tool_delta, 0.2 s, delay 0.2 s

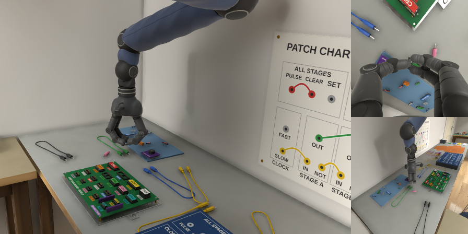R -153 452 1111, 1 100 1, -95 0 32, 1, tips 0 -13 159, 15 11 160, -15 11 160. Camera 507, 1 30 95, 100 -4 0

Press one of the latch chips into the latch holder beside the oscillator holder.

R602525502499501441499t500509494i500492495m500493496
